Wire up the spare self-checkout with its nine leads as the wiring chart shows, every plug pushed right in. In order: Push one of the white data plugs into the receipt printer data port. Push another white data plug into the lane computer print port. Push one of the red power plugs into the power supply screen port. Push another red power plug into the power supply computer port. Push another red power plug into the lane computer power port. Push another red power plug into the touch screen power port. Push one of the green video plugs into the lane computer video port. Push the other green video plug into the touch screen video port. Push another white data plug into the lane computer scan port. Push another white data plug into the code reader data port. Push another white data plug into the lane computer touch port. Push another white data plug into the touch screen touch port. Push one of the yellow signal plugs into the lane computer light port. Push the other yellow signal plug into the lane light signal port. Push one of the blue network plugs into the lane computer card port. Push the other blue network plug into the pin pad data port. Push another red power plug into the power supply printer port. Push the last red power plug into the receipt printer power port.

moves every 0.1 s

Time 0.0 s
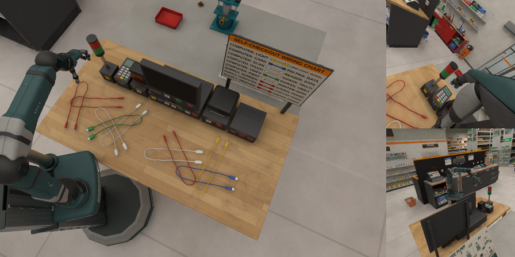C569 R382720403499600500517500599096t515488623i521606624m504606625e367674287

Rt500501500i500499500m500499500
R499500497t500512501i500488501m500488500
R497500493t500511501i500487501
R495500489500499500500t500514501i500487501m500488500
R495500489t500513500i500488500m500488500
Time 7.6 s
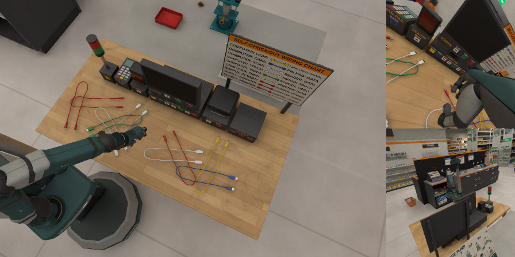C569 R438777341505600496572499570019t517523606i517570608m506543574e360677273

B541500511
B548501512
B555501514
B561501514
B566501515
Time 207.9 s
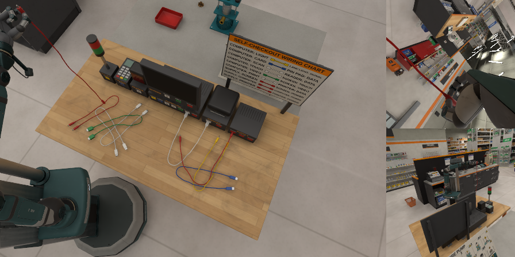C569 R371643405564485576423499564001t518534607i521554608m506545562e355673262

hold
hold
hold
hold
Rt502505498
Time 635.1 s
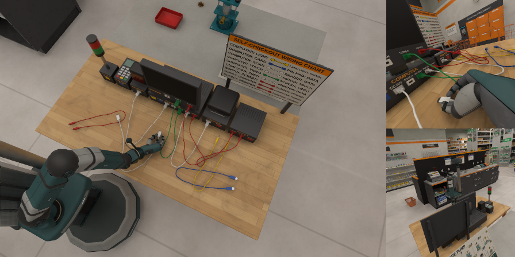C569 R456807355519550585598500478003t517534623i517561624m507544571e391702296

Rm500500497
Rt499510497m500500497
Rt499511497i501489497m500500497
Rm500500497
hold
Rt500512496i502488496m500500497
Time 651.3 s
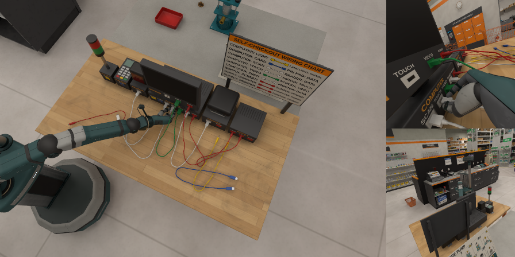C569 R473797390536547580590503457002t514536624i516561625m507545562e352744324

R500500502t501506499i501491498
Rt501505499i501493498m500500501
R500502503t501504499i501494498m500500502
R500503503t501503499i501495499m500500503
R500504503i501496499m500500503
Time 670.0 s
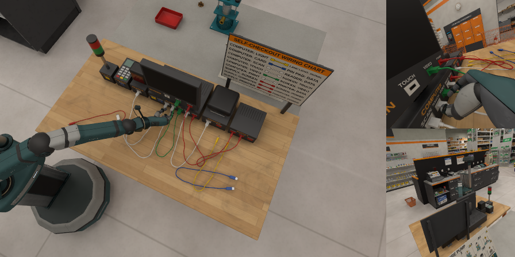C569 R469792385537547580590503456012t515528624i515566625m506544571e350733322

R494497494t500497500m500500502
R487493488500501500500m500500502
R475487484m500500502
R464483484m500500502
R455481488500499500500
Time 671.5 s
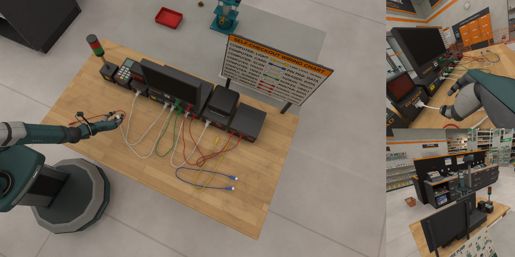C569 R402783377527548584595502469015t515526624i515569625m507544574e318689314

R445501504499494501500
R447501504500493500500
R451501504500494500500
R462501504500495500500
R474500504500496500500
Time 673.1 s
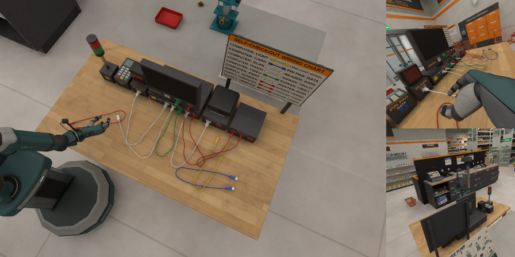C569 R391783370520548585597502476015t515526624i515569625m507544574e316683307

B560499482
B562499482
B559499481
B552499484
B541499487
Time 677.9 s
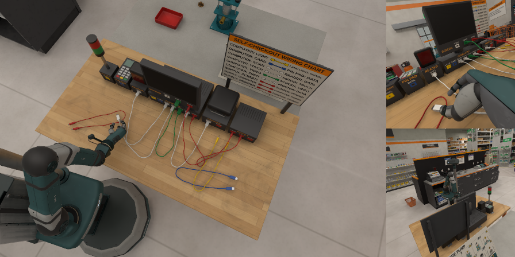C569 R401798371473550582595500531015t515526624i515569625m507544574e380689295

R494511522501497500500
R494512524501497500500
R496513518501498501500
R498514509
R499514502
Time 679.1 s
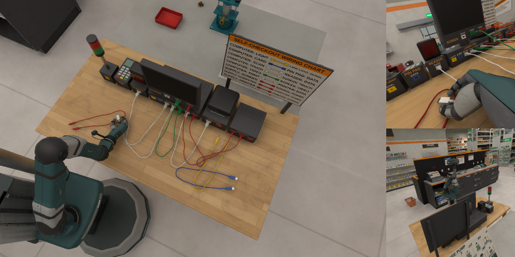C569 R399806380470548582594500535014t516527624i516568625m507544574e381698306

Rt499505500
Rt498505500i499495500
Ri499495500
Rt498504500i499494500
Rt499505500i500493500
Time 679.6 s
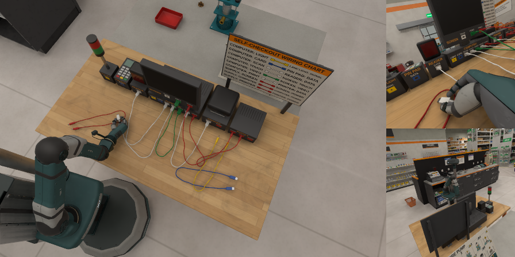C569 R399806380470548583594500535006t516532625i516563626m507544574e381698306

Rt499505500i500492500
Rt499505500i501491499
Rt499504498i500492497
Rt500510496i502487495m500500498
Rt500516494i502482493m500500497
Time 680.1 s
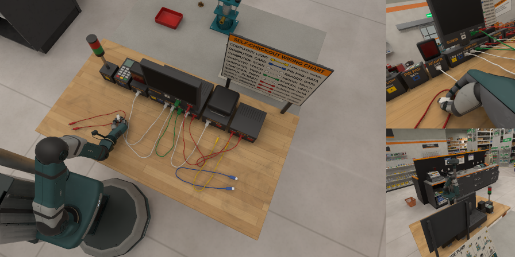C569 R399806380470548582594500535003t517533625i516560626m507544573e381698306

Rt500517494
Rm500500497
Rm500500497
Ri503483494m500500497
hold
Rm500500497
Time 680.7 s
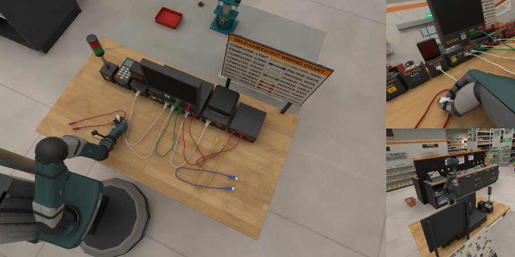C569 R399806380470548582594500535002t516534624i516560626m507544568e381698306

R499498499
R499488499
R508480495500502500500t500513496i502485495m500500497
R523477487502506500500t501509498i502490497
R536482480503510501500t501507498i501492497
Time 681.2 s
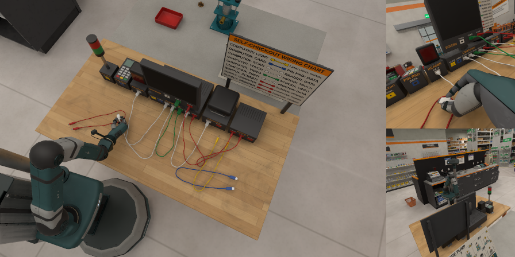C569 R403800378472547584595500531003t515534624i516560626m507544564e381693300

R545488476504512501500t501508498m500501499
R549493474504513501500t501510497i501490497
R551494473504513500500t501512496i502488496m500501499
R552494472504514500500t501513496i502487496
R552494472505514500500t502514495i503485495
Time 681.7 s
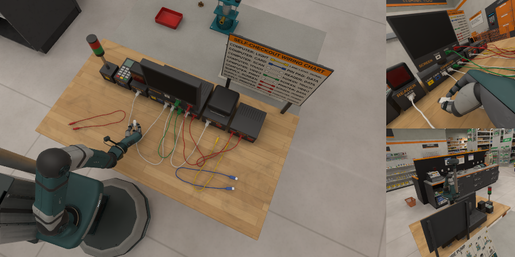C569 R428795365491541591600500510003t515534624i515560626m507545563e390692293

R551495473505513500500t502516495i503484494
R549495474504512500500i503483494
R542496477503511500500
R531497482503508500500
R519498489502505500500
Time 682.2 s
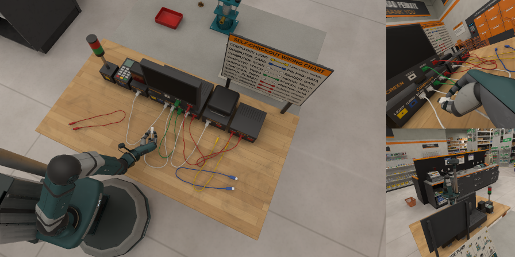C569 R450793354509535593600500490003t516534624i516560626m507545563e398693288

R509499494t501512496i501488496
Rt501508498i500492498
hold
hold
Rt501508498m500500501
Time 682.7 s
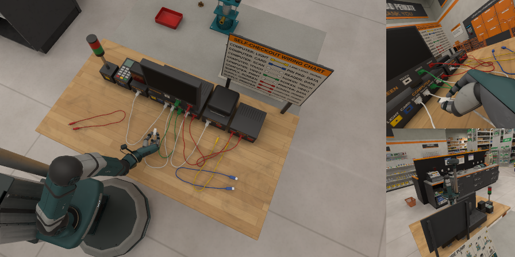C569 R452792353511534593599500488004t516534625i515560626m507545563e399693288

hold
hold
hold
B497500498
B487500492
R500500500 B473500483
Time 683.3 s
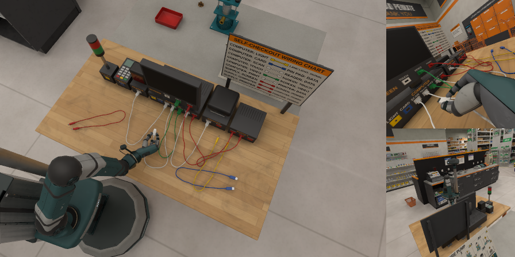C569 R451793352512534593599501487004t516534625i515560626m507545564e398693288

B459501475
B448501469
R500499499 B441502464
B437502462
R500500499 B437502461
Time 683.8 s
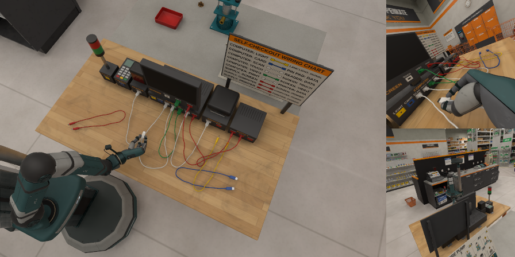C569 R435792349523534591597500475004t516534625i515560626m507545564e376693291

B440502464
B447502468
R501500499500500500500 B458501475
B472501484
R501500500 B486500492
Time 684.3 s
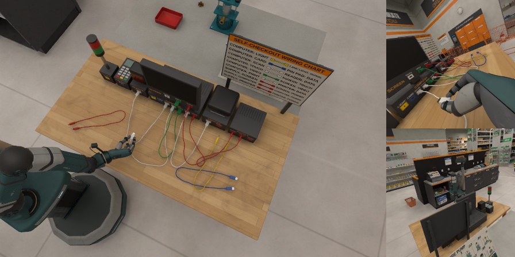C569 R423792347532534588594500466004t516534625i515560626m507545564e357693296

B491500499
B484500504
R499500501 B469500507
B456500511
B446499514
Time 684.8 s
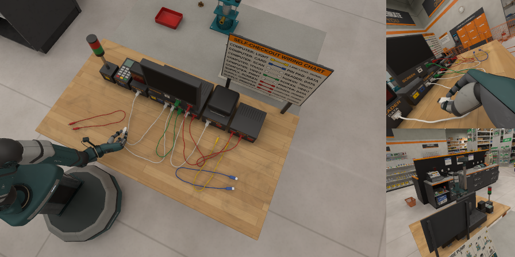C569 R409792357530534589595500468004t516534625i515560626m507545564e346693303

B439499515
B436499514
B437499513
B442499514
B451500511
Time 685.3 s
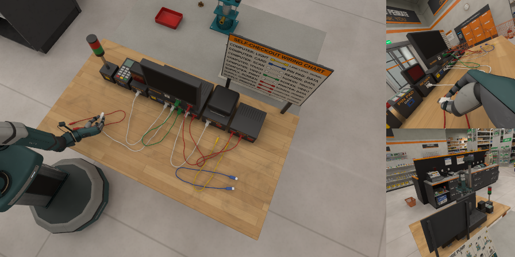C569 R377792378525534591596500473004t516534625i515560626m507545564e317693320

B462500508
B476500506
hold
hold
hold
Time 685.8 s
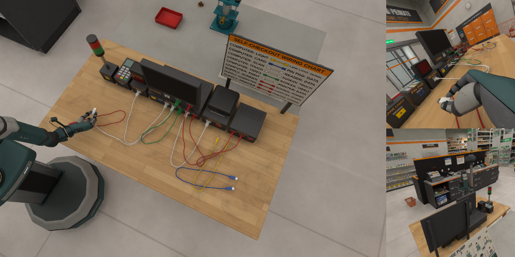C569 R369792383524534591597500474004t516534625i515560626m507545564e307693326

hold
hold
hold
hold
hold
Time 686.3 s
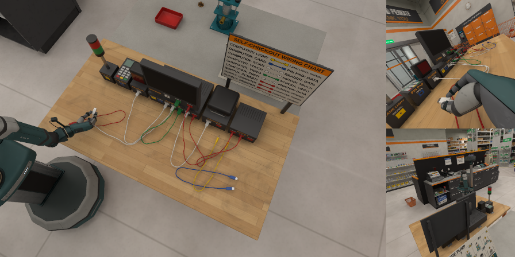C569 R369792383524534591597500474004t516534625i515560626m507545564e307693326

R508496499500501500500
R519492499499502500500
R532486498499504500500
R542482497498505501500
R549478496498505501500t501509497i502490497
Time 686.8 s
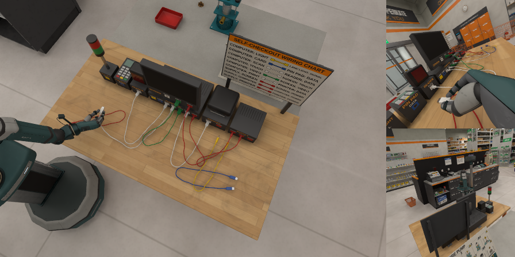C569 R383786382529536589595501469004t516534625i515560626m507545564e307692323

R551477496497505501500t501510497i502488496
R552477495497505501500t501512496i502487495m500500499
R553478495498505501500t501513496i502486495
R553479495498505500500t502515495i503485495
R555482494498505500500t502517494i503483494
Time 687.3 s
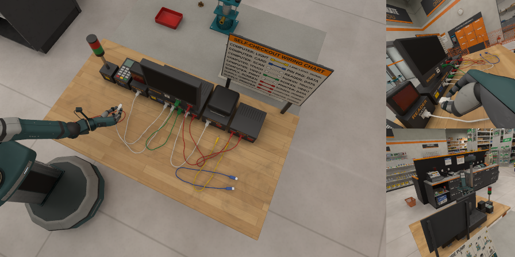C569 R410775381536540585592500461003t516534624i516560626m507545563e310692319

R556486494498504501500
R557489494498504501500
R557492494497504501500t501516495
R557493494497504501500
R557494494498504501500
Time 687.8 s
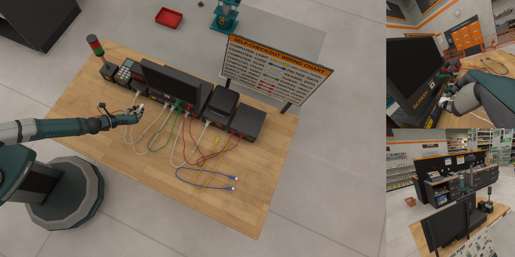C569 R439770380540544580589500455003t516535624i516560626m507545563e321702319

R556494494498503501500
R550497498
R542500503499501500500
R531505510
R522509516500499500500
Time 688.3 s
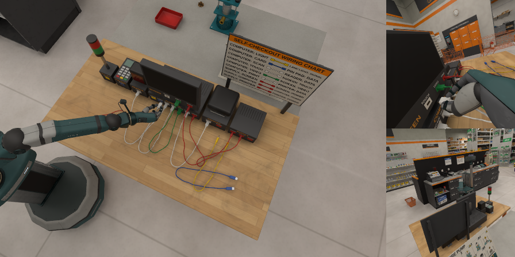C569 R460770382541547578588501453003t516535624i516560626m507545563e333720322

R515510518
R510509516500498499500
R505505509500499499500
Rt502511496i502488496
Rt501507498i501492498
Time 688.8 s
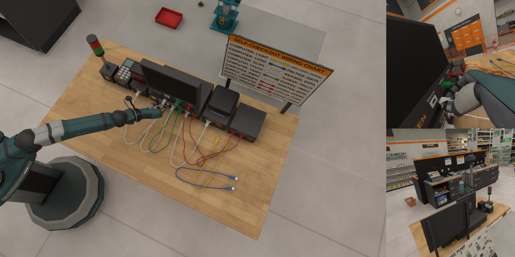C569 R464773388540547579589500455003t516534624i516560626m507545563e337731325

hold
Rt501508498
Rm500500501
hold
R500498504
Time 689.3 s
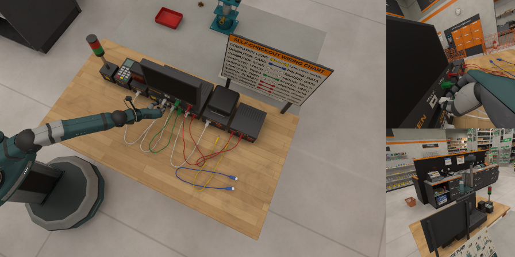C569 R464773388540547579589500455004t516534625i516560626m507545563e337731325

R500497507499499501500
R501498507
R501499505
R501500503
R501501501
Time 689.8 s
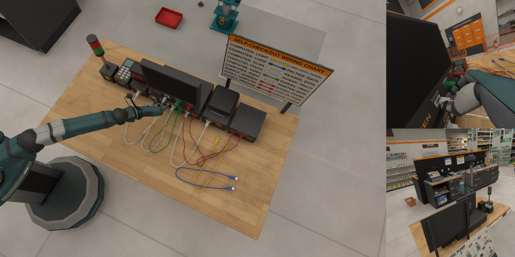C569 R464773391538548579590501456004t516534625i516560626m507545564e338734326

R502501500
R502501500
R501502501
R501501501
R502501501
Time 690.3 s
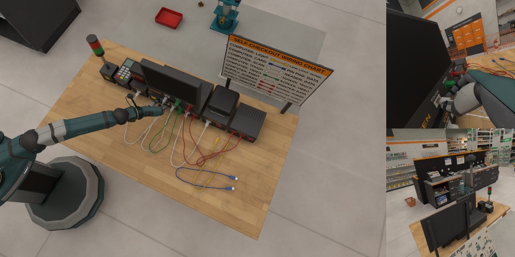C569 R465774391538548579590501456004t516534625i516560626m507545564e338736326

hold
R501500500
hold
R500500500
R499500501500500500500
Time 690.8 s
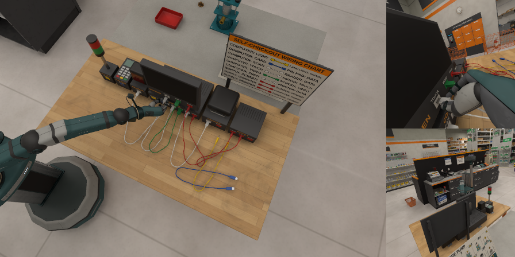C569 R465774391539548579590501456004t516534625i516560626m507545564e339737326

hold
R498500502
R500500501
R501500501
R501500501t501510497i502489497
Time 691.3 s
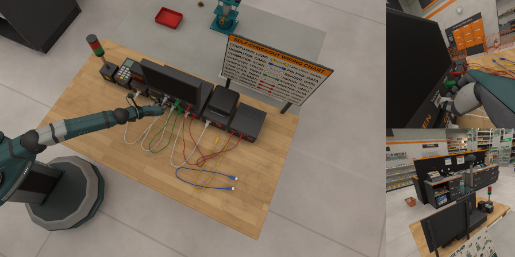C569 R465774391538548579590501456004t516534625i516560626m507545564e338737326

R501500502t500509497i501490497
Rt501510497i502489496m500500499
Rt501512496i502487495
Rt502514496i503486495
R500501501t502515495i503485495
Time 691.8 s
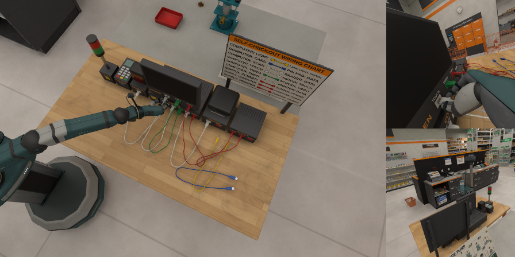C569 R465774392538548579590501456003t516534624i516560626m507545563e339738327

Rt502517494i503483494
hold
hold
R500501502500500500500t502516495
hold
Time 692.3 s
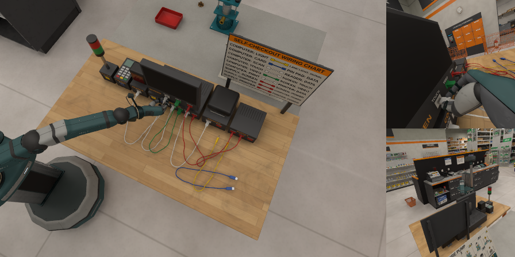C569 R465774392538547579590501456003t516535624i517560626m507545563e339738327

hold
R500501503
hold
hold
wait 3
R499500502
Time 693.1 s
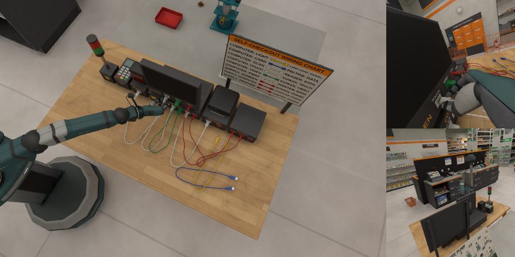C569 R465774392538547579590501456003t516535624i516560626m507545563e339738327

Rt504516494i502483494
hold
R500500502
hold
R501501503
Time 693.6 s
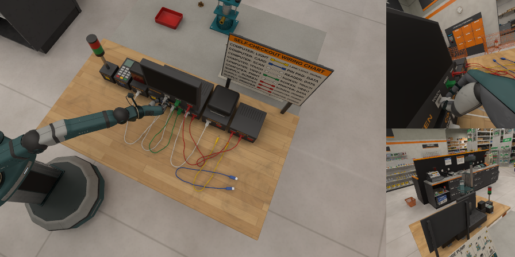C569 R465774392538547579590501456003t517535624i516560626m507545563e339738327

hold
R500502503
R500502504
hold
R500501504
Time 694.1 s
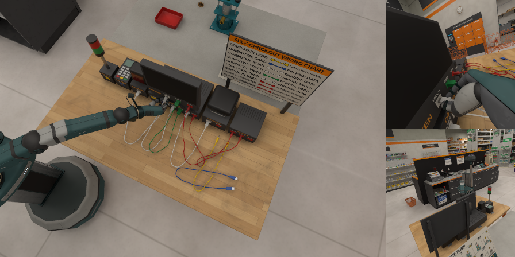C569 R465774392538547579590501456002t517535624i516560626m507545563e339739327

R500501505
R500501505500500500500
hold
hold
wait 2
R500501503500500499500t502515495
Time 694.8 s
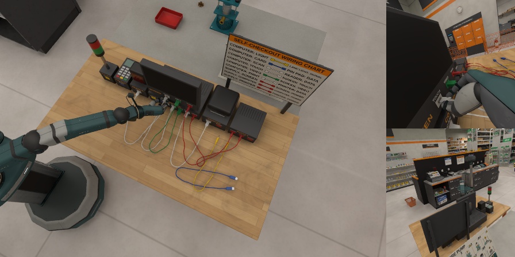C569 R465774392538547579590501456002t516535624i516560626m507545563e339739327

R499500502501500497500
R500501502501500497500
R500501502501500498500
R501502503
R500503503
